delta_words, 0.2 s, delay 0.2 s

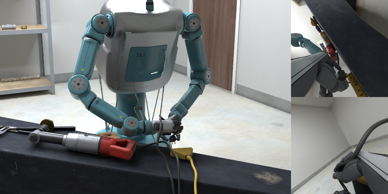R 144 606 1710, 65 26 71, 76 -17 -63, 2, tips 15 36 125, 22 51 125, 5 54 127. L 120 675 1723, 28 29 -91, 95 6 31, 23, tips 15 -20 124, 16 -74 125, 6 -43 74. Camera 1101, 0 27 96, 100 0 0

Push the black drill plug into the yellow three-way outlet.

R right 0 tipaway 0 close 2t505541478i496476487m500485490 L right 0 close 10t500493500i500507500m500500500
